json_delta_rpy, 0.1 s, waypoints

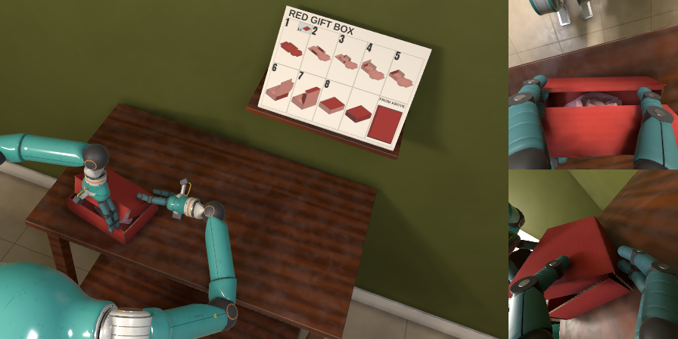R 586 -51 74, 10 96 -26, 71 -25 -66, 70, tips 0 -44 145, 12 43 147, -12 44 147. L 455 59 83, -9 4 -99, 28 96 1, 126, tips 0 75 146, 12 -74 147, -12 -74 146. Base. Camera -385 -546 1455, 66 12 -74, 32 -94 13

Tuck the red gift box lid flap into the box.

{"right": {"position": {"x": -0.6, "y": 0.2, "z": -0.5}, "rotation": {"roll": 0.5, "pitch": 0.3, "yaw": -0.3}, "thumb": {"thumb_x": 0.0, "thumb_y": -0.9, "thumb_z": 0.0}, "index": {"index_x": 0.0, "index_y": 0.3, "index_z": 0.2}, "middle": {"middle_x": 0.0, "middle_y": -2.1, "middle_z": 0.9}}, "left": {"position": {"x": 0.4, "y": 0.0, "z": 0.3}, "rotation": {"roll": 0.0, "pitch": 0.0, "yaw": 1.0}, "thumb": {"thumb_x": 0.0, "thumb_y": 0.0, "thumb_z": -0.1}, "index": {"index_x": 0.0, "index_y": -0.4, "index_z": -0.1}, "middle": {"middle_x": 0.0, "middle_y": -0.6, "middle_z": -0.1}}, "base": {"forward": -0.2, "left": 0.1, "turn_left": 0.0}}
